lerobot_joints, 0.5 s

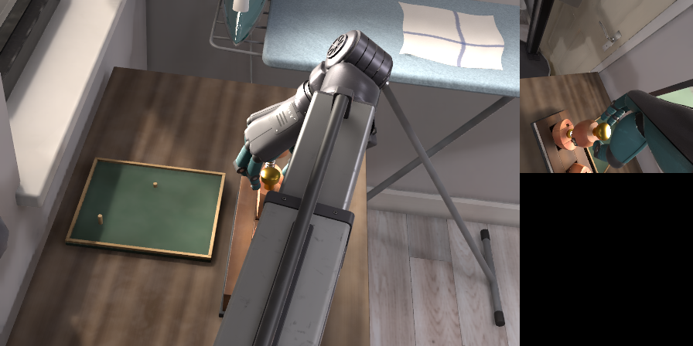R joints 7 99 149 33 -106 -122, 650 22 274, 24 2 -97, -47 88 -10, 37, tips 15 22 121, 24 74 123, 6 73 123, -8 31 78, -18 32 70. Torso joints 710. Base. Camera -167 -30 1053, 72 6 -69, 17 -98 9
{"j1.pos": 6.6, "j2.pos": 98.5, "j3.pos": 148.6, "j4.pos": 33.2, "j5.pos": -106.0, "j6.pos": -122.4, "grip.pos": 39, "thumb_x.pos": 15.0, "thumb_y.pos": 21.9, "thumb_z.pos": 121.4, "index_x.pos": 23.7, "index_y.pos": 73.8, "index_z.pos": 122.7, "middle_x.pos": 6.2, "middle_y.pos": 73.3, "middle_z.pos": 122.9, "ring_x.pos": -8.2, "ring_y.pos": 31.2, "ring_z.pos": 77.8, "little_x.pos": -18.5, "little_y.pos": 31.9, "little_z.pos": 70.4, "t1.pos": 709.5, "forward.pos": 0.0, "left.pos": 0.0, "turn_left.pos": 0.0}

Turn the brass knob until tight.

{"j1.pos": 6.7, "j2.pos": 98.5, "j3.pos": 148.8, "j4.pos": 33.2, "j5.pos": -106.0, "j6.pos": -122.4, "grip.pos": 26, "thumb_x.pos": 15.0, "thumb_y.pos": 27.0, "thumb_z.pos": 121.3, "index_x.pos": 23.8, "index_y.pos": 65.1, "index_z.pos": 122.5, "middle_x.pos": 6.2, "middle_y.pos": 64.5, "middle_z.pos": 123.0, "ring_x.pos": -8.3, "ring_y.pos": 30.8, "ring_z.pos": 76.9, "little_x.pos": -18.2, "little_y.pos": 32.1, "little_z.pos": 70.4, "t1.pos": 709.5, "forward.pos": 0.0, "left.pos": 0.0, "turn_left.pos": 0.0}
